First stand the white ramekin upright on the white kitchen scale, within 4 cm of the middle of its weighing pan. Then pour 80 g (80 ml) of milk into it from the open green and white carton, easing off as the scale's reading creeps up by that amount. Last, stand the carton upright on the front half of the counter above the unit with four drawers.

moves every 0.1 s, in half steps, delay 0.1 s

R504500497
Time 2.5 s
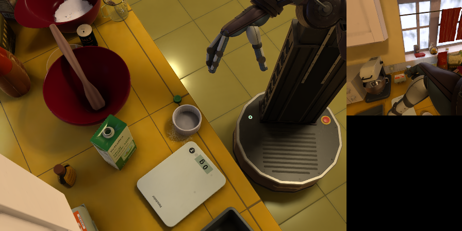C566 R526660345500566425400496496081t513490603i518589604m503590605r489590602l476588586e527650440

hold
R508502491502496501500
R515506481505488503500
R526512471509480505500e477506471
R536516461511472504500e468510459
R544522454513464505500e462516449
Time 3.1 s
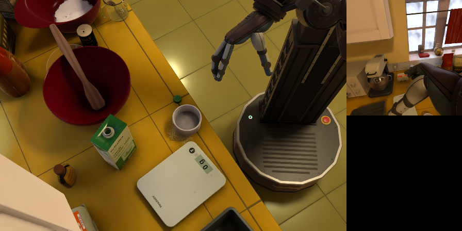C566 R529662341506569428401495486081t513490603i518589604m503590605r489590602l476588586e524650437

R552528449515458506500e458520440
R562532447515452506500e454530431
R566536448514446503500e454540423
R570540452511442501500e453556421
R569542459507440499500e453574421
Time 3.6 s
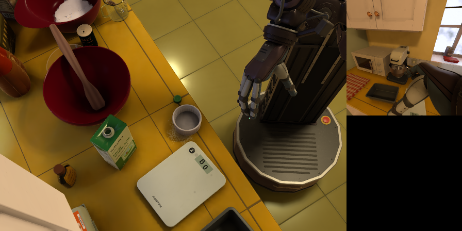C566 R546672327533579448419495442081t513490603i518589604m503590605r489590602l476588586e512658416

R568542465504438497500e458590419
R562540471499438493500e465606423
R552538477494442490500e474620435
R539538483487448486500e485636446
R522538489482456483500e498648467
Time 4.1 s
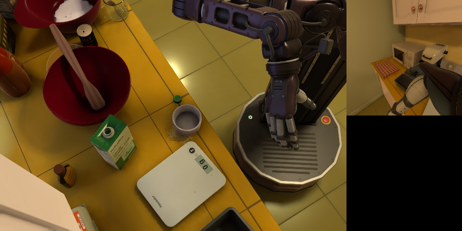C566 R561682321560575471459497409081t513490603i518589604m503590605r489590602l476588586e504684399

R503540495479466479500e512652486
R483546502479478479500e525652512
R466552511478488478500e541648532
R450558520479498479500e555638558
R435568530483510481500e566622578
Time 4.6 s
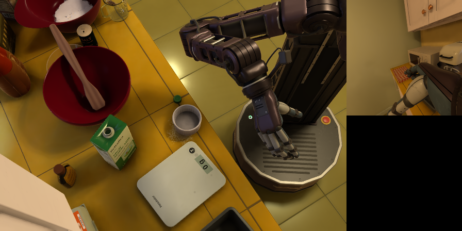C566 R557693322576558471475485404081t513490603i518589604m503590605r489590602l476588586e508715400

R424576542485520485500e575604595
R419582555489528491500e585584605
R417582570495532497500e590560610
R421582584499536502500e593538612
R424578595503538506500e594522610
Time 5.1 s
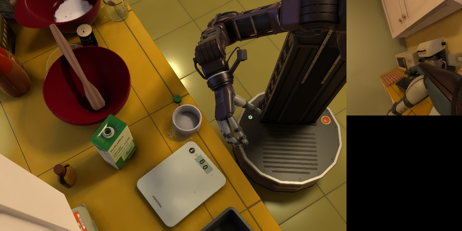C566 R536713336572547449453479414081t513490603i518589604m503590605r489590602l476588586e529740424

R432572602508536511500e592504602
R441562605511534513500e587490590
R450552605515532515500e581482580
R459540601515530515500e574476569
R470530591515526515500e564474557
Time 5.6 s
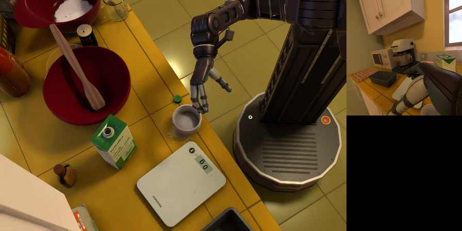C566 R519730363547558434430478432081t513490603i518589604m503590605r489590602l476588586e553741449

R479522578514520512500e553474544
R485514563513514510500
R491508545509510508500
R494506527506508506500
R500502509
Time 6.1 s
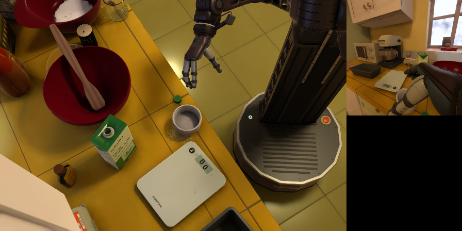C566 R513734381530569434422478441081t513490603i518589604m503590605r489590602l476588586e568735460

hold
hold
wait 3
R505500496
hold
hold
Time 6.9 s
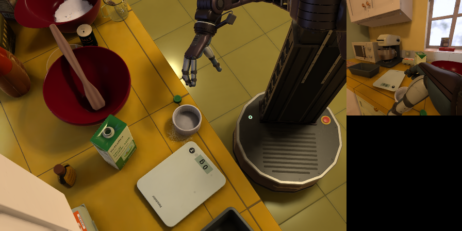C566 R513735381530569434422478441081t513490603i518589604m503590605r489590602l476588586e568735460

R502498497
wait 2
Rt500498500i500503499m500501500
Rt500492496i500509495m500506497r500503499l500501499
Rt498486492i500514492m500513493r500509495l499506496
Rt500483488i500517487m500517488r500515490l499509493
Rt499486489i500514489m500512491r500515489l498515486
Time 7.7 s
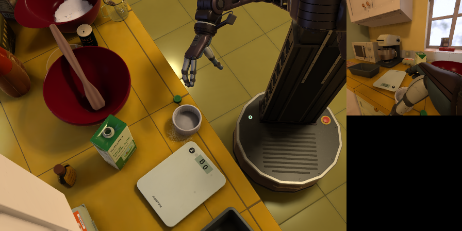C566 R513734381530569434422478441081t512477596i518601598m503601599r489598598l476592583e568735460

Rt500492493i500510491m500509492
Ri500504496m500505496r500508494l499508492
Rt501499498
Rt501501501i500496503m500497502r500499501l500501498
R497506494501502498500t501502502i500498502m500499501
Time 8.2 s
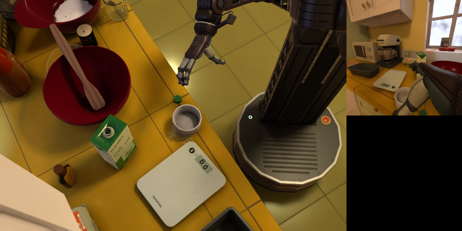C566 R513734381530569434422478441081t512469589i518609591m503610592r489610588l475603573e568735460

R488516489501506498500t500510507i500493504m500496502
R478530483499510497500t500503503i500499501m501500500
R471540479500514496500t500509506i500494504m500496502
R464548475498518495500t500496497i500502499m500500501l500502499
R458552472498520495500t500497498i500501499m500500501l500501500
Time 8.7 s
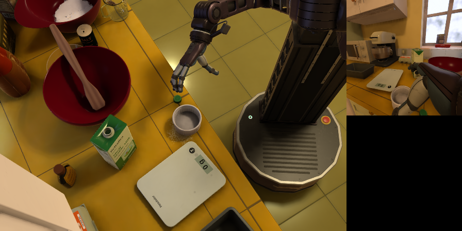C566 R508741378527568432417480448081t513477595i518604595m504606594r489608591l475602573e567738457

R463550472499518493500m500501500
R468544475500516496500
R476532482499512497500
R484522488501510498500
R492512493501506498500
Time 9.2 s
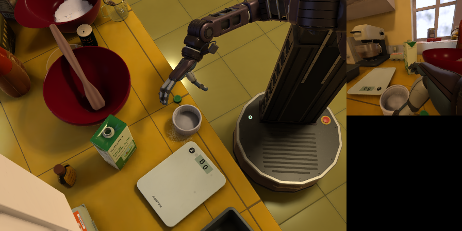C566 R498752372520566428410484460081t513473593i518606593m503607594r489608591l475603573e564745450

hold
hold
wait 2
R504514489500502500500t500501501m500499500r500498501l500499502
R506528478500504500500t500506504i500497502m500498501r500496503l501497503
R508540470500506500500t500502502i500501500m500499500
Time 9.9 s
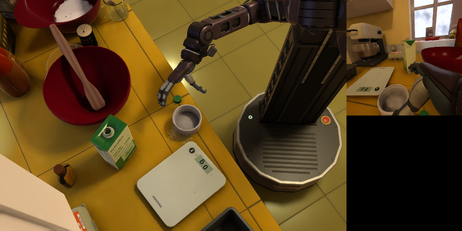C566 R498755371519566427409484462081t513473593i518606593m503606594r489607591l475602574e565747447

R509544468500508500500t500506504i500497502m500498501r500496503l501497503
R510546466502508501500t500499500i500497503m500496503
R510544466502506501500t500500499i500498501m500500501r500498502l500498502
R508538473500506500500t500506503i500495502m500498501l500499501
R506530478t500502501i500499501m500501500
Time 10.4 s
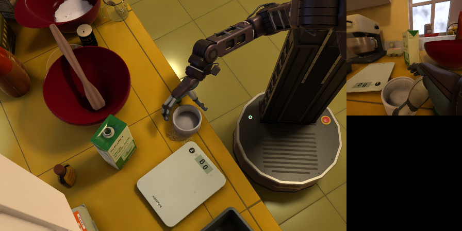C566 R499766363515566426407484468081t513476596i518603596m504603596r490602595l476599577e569753441

R504516489t500505503i500496503m500498501r500497502l500497503
R503506495t500501501i500498502r500499500l500500501
Rt500502501i500496502m500497502r500495503l500496503
Rt500502500i500497501l500496503
Rt500503501i500497502m500497502r500495503l500497503
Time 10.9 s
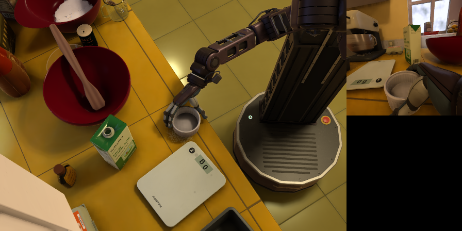C566 R500770361513566426406485469081t513482599i517598599m504602597r490599597l476596580e570755438

Rt500504502i500497502
Rt500505502i500496502m500497501
Rt500506502i500495502m500497501r500498501l500499501
Rt500506502i500495502m500496502r500497502l500498502
Rt500506502i500495502
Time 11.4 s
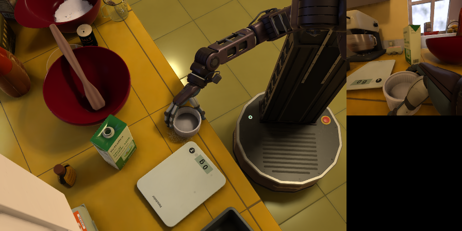C566 R500770361513566426406484469081t512489601i518593601m504597600r490594600l476592583e570755438

Rt501506502i500494502m500497502r500497501l500498502
Rt501507502i499494503m500497502r500498501l500498501
Rt501508502i499493503m500496502r500498501
Rt500510502i499491503m500496501r500498501l500499501
R501498498t500512502i499489503m500496501r500497500l499500500
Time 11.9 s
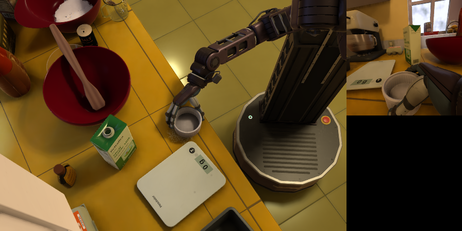C566 R500770361513566426406484469081t513492603i518592602m504592603r490590602l477586587e570755438

R501486498t500514502i499488504m500496501
R502470497500502500500t501515502
R501450494t502516502i499487504m500497501r500499500
R501438487500502500500t503521503i499482505m500495502r500497500l501498501
R496448461500508500500t503522503m500495502
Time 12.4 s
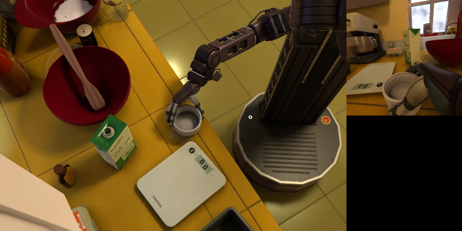C566 R500764360513566426406484470081t511493603i518592603m503588604r490587602l476587586e569754438

R493466430497516501500t502523503i499481505
R490484407496520500500t502524503
R489494397496522500500
R489502397497524501500
R489502397496524503500
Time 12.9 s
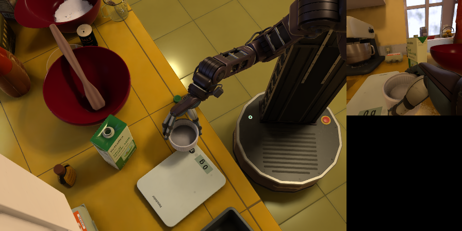C566 R496757340501564423402484485081t512493604i518592603m503587605r490585602l477585587e566763412

R491504398497522501500
R490502403497522501500m501495500r500495501
R492502415497520501500
R494502428497516501500
R497502448497512501500
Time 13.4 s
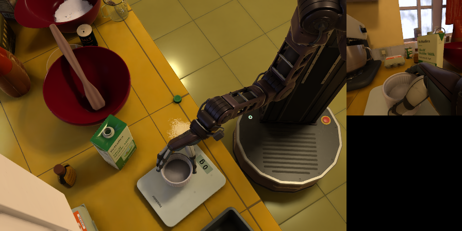C566 R492758316486562423401484505081t513492604i518593603m503588605r490584602l477585587e572763383

R498500467497508501500
R500500484
hold
hold
Rt500524502r500497501
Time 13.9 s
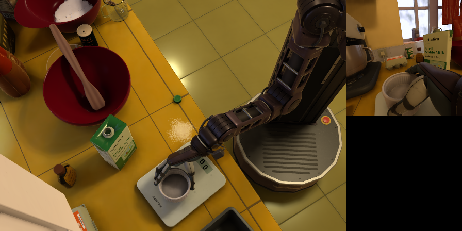C566 R491758309482561422402484510081t513492604i517593603m503588605r490584602l477585587e573762378

hold
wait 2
R502496505
hold
hold
Rt499523502
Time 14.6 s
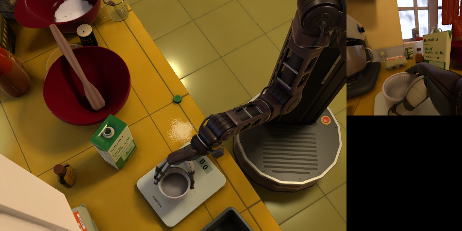C566 R491758310482561422402484510081t513493604i517593603m503588605r489584603l477585587e573762378

hold
hold
R503508502
R505516503
R506520506
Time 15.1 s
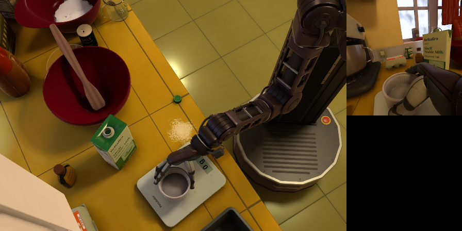C566 R491760310482561422402484510081t512493604i518593603m503588605r489584603l477585587e574762379

R506520506
R505520503
R506518501t500517503i499485505m501496501
R503510502t500506501i500495502m500499500r500499500
Rt500499500i500501499m500501500r500501500l500501499
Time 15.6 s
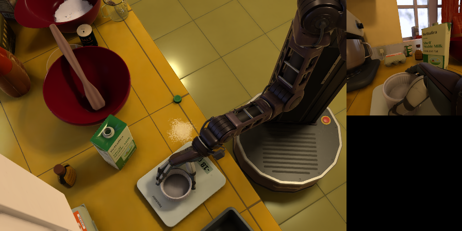C566 R492764310482560422402483510081t511491603i518593603m503588605r489584602l477585587e575763380

R502502501t500498500i499503498m500504499r500503500l500503498
Rt500496499i499505497m500505498r500504500l500506496
Rt501489495i499507494m500510495r500512495l500510493
Rt500488493i499512490l500509494
Rt500492495i499509492r500509495
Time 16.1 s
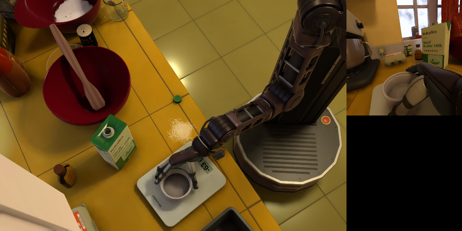C566 R492765311482561422402484510081t512480599i517600598m503598601r489595599l477594581e575763381

Rt500499499i500500499
Rt504501501i500494505
Rt504502501
Rt500501500
Rt497501500
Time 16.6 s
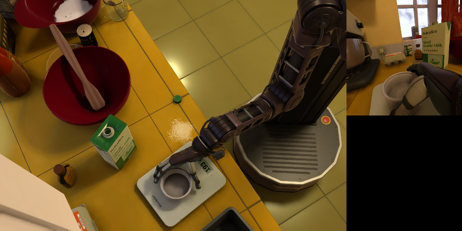C566 R492765311482561422402484510081t515479598i517599598m503599600r489599597l477596579e575763381

Rt498501500
hold
hold
R505482507
R505466516
R505448528500502500500
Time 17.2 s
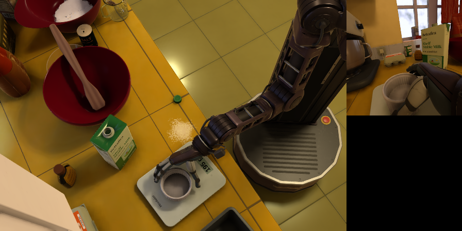C566 R492762311482561422402484510081t513480598i517598599m503599600r489599597l477596579e575763381

R503436540500506500500
R495438559498518499500
R482448573496530500500
R473460577494536499500e498500503
R465468574492538498500t500501500i500499500m500499500r500499501l500499501e490500506
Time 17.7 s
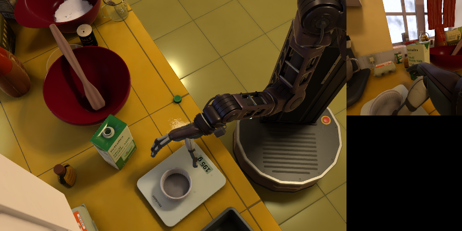C566 R489747328469559425405485528081t513480598i517598599m503599600r489599597l477596579e576763380

R455480571488538498500m500498501e491498492
R449490563485536498500t500502502i500497502m500497502r500497502l500498502
R441502552482534499500t500504502m500499500r500498501
R436508544479532500500t500501501i500497502m500497502r500497502l500497502
R440512537480528498500t500503501m500498501
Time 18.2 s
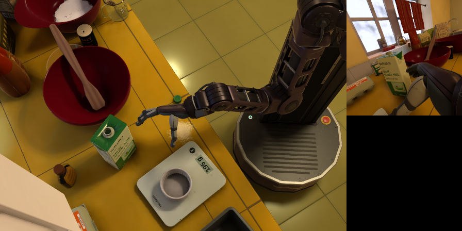C566 R474745344447549431418493557081t513484600i517595601m503597601r489596599l477594582e573761376

R447512532482524499500t500510503i500494502m500496502
R462508522488518500500t500501500i500497501m500499500
R478506515493512501500t500509503i500493503m500497501
R491502509496506500500t500498500i500501500m500500501
Rt500509502i500496501m500497501
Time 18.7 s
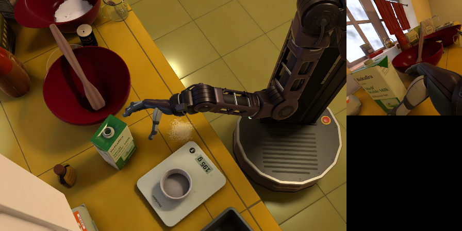C566 R464748349438542434427500569081t513491603i517589603m503593603r489595600l477592582e569759372

Rt500494498i501504498m500501500
hold
hold
hold
R490504494500498500500t501500500i500502499r500499500l500499501
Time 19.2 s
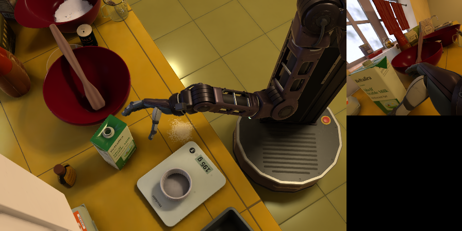C566 R464747349438542434427500569081t512485601i518593602m503594603r489595600l477592582e569759372

R476508486500496500500t500506502i500499501m500498501r500498501l500498501
R465512480500492500500t500502501
R463514477500490500500t500507502i500497501r500498501l500498501
R464514475500488500500t500499501i500498502m500499501
R467512472500486500500t500504501i500497501m500498500r500498501l500499501
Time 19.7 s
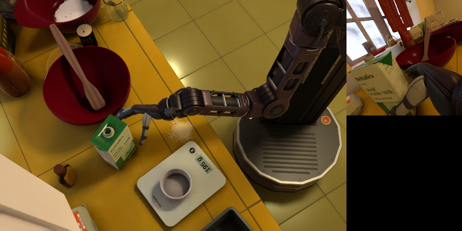C566 R456751345442542431423500564081t513490603i518591603m503592604r489593601l477590584e563758373

R473508474500488500500t500498500i500499501m500499501
R479504479500490500500t500505502i500497501m500497501
Rt500513503i499494502m500495501
R499500497t500498499i500501500m501500500
Rt500494498i500502499m500502499
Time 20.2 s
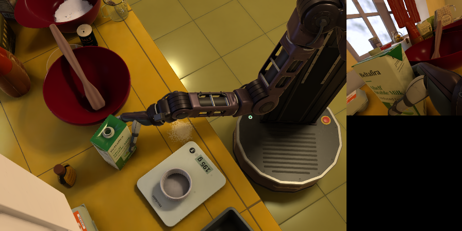C566 R451752340448542426418500558077t513498605i517587605m503588605r490591602l477589585e555757375

Rt500502499i500493500m500495500r500495501l500498502
Ri500497501m500494500
Ri500498501m500494501r500494500
Rt500506500i500493500m500494500r500495500l500497502
Rt500506500i500494500m500495500r500496500
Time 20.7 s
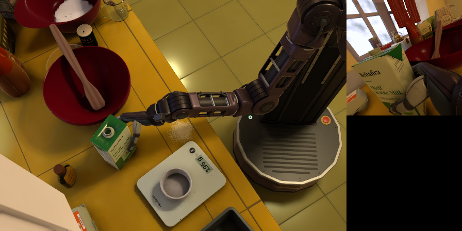C566 R451752340448542426418500558070t513500604i517583605m504582605r490584602l477587586e555757375

Rt500507500i500495500m500495500r500495500l500497502
Rt500507500i500495500m500495500r500495500l500497502
Rt500508500i500494500m500495500r500495500l500496502
Rt500503500m500499500r500495500l500496502
Rt500512500m500498500r500494500l500492503
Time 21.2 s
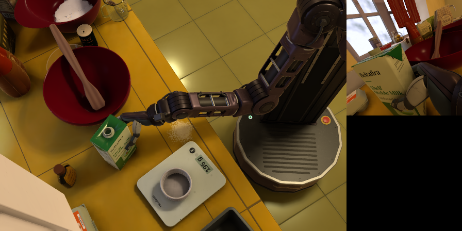C566 R451752340448542426418500558057t513506604i517576605m504577605r490577602l477581589e555757375

Rt501522498i500491501m500495500
Rt502531494i500487500m500493499r500497500
Ri500486500m500493499r500496500
Rm500492499l500498501
Rt501527494i500486500
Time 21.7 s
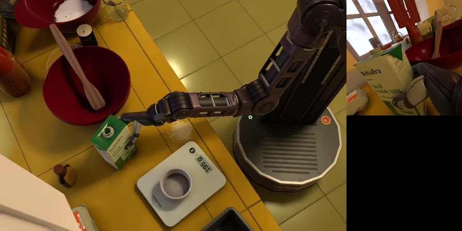C566 R451752340448542426418500558052t514511605i518575605m503576605r489576602l477576591e555757375

Rr500495500
hold
R503496499
R503486495
R505472491e492496498
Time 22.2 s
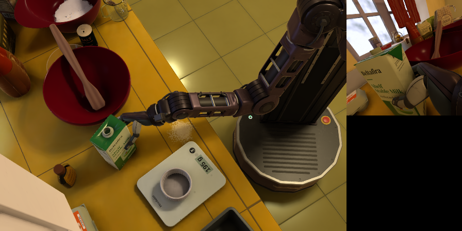C566 R451752339448543426418500558052t513511605i517575606m503575605r489575602l476576592e555757375

R506460490e490492494
R509452491
R512454491
R510462494
R505476498
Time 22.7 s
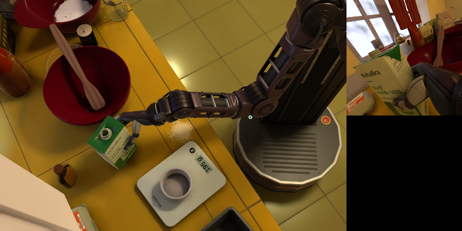C566 R452743336448543426418500558052t512510605i517574606m503575605r489575602l476576591e554755372

hold
hold
hold
hold
R503494502499500502500
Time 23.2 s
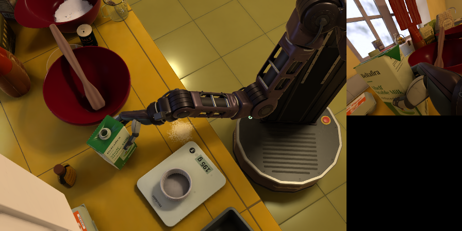C566 R452742336448543426418500558052t512510605i517574606m503575605r489575602l476576591e554755372

R506494501501500503500
R513494501504498505500
R520494502509498508500
R524492502515498511500
R530490501518496513500
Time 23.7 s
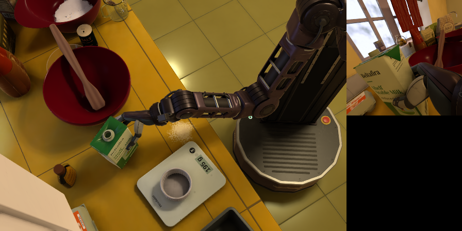C566 R454742336447545428418495557052t512510605i517574606m503575605r489575602l476576591e555755372

R536490502522496514500
R541492500525496516500
R546490500529494518500
R548490500532494520500
R549490502532494520500
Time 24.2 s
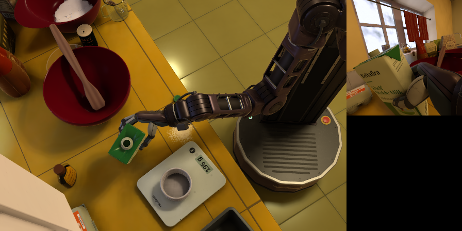C566 R465742336443554439418468548052t512510605i517574606m503575605r489575602l476576591e563760377

R550490501533494519500
R550490501533494519500t504528494m501494500r501496500l500499500e522514531
R548492500534494521500
R544494499531494522500
R536498497531494522500e514508533
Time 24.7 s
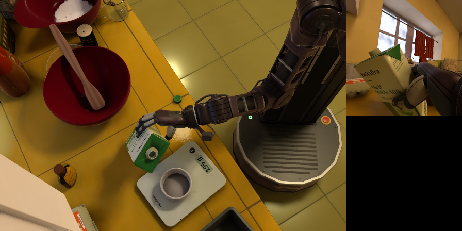C566 R476741336435560453424442530052t514509605i517574606m503574606r489574602l477574592e570763384

R525504496530494524500e501508544
R516508495526496524500t500529493i500488499l500502500e490506547
R509508496521496523500e483502543
R505508496517498519500t500531493i500485499m500492499r500496500l501500500e481500538
R504506497514498517500e483500527
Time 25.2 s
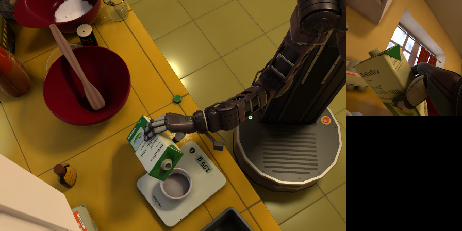C566 R479743335426557463435425513052t513509605i517573606m503574606r489574602l477576592e569764393

R503504499511498513500e486500522
R504500500509498509500t502533492i500485499m500492499l500499500e485498519
R504498500
R504496500503500504500
R503494502l500499500
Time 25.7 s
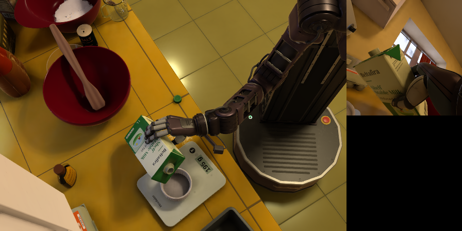C566 R479745334422554467441419506052t514509605i517573606m503573606r489573602l477574592e566764398

R503494502
hold
hold
hold
hold
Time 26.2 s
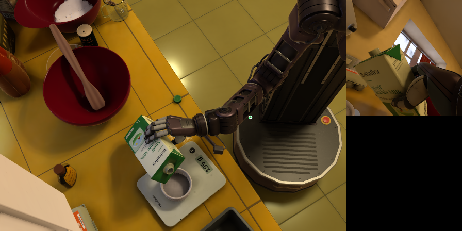C566 R479745334422554467442419506052t514509605i517573606m503573606r489573602l477574592e566764398

hold
hold
hold
hold
hold
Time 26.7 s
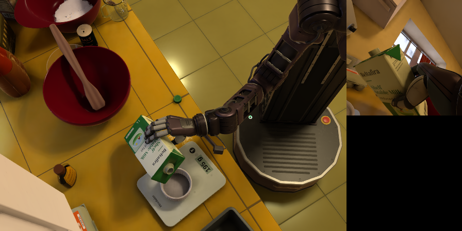C566 R479745334422554467442419506052t514509605i517573606m503573606r489573602l477574592e566764398

hold
Re489498508
R503496502501500503500e483496514
R503498502503500506500e484496516
R504502500505498507500e484496516
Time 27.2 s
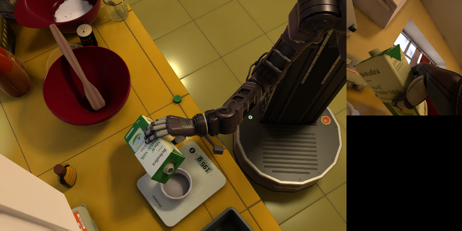C566 R479745335421553468443418505052t514509605i517573606m503573606r489573602l477574592e564764400

R502502501508498511500e482496520
R501502503509498512500
R500506504511498513500e487496518
R497506505510498515500
R497504505510498515500l500498500
